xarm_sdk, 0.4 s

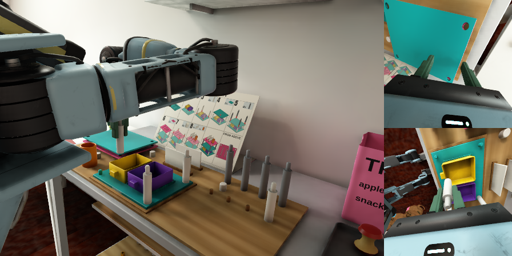R 378 -15 173, 0 0 -100, 100 -2 0, 21. L 562 343 86, 1 -35 -94, 3 94 -35, 66. Base. Camera -61 -621 417, 76 58 -29, 62 -78 5
right.set_servo_cartesian([377.7, -15.4, 172.7, -179.7, 0.0, 88.9])
right.set_gripper_position(162)
left.set_servo_cartesian([562.0, 342.6, 85.7, -159.6, 0.8, 178.7])
left.set_gripper_position(509)
base.move(0.0, 0.0, 0.0)

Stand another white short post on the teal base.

right.set_servo_cartesian([354.1, 46.1, 138.0, -179.7, -0.4, 88.9])
right.set_gripper_position(92)
left.set_servo_cartesian([561.8, 342.6, 85.3, -159.6, 0.8, 178.7])
base.move(0.1, 0.1, 0.0)
